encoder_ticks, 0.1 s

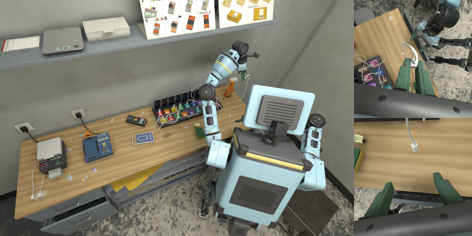R joints 131 17 -95 112 79 -60 46, 462 75 985, 30 44 -85, 81 -59 -2, 71. L joints 155 27 -76 56 126 -115 -39, 501 174 1331, -1 -42 -91, -100 0 1, 10. Torso joints 386. Base. Camera -493 410 2036, 61 10 -78, 25 -97 6
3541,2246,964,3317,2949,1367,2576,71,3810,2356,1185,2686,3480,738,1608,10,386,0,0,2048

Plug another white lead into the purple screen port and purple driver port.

3500,2241,964,3251,2974,1416,2420,71,3810,2355,1185,2686,3480,737,1607,0,387,0,0,2048
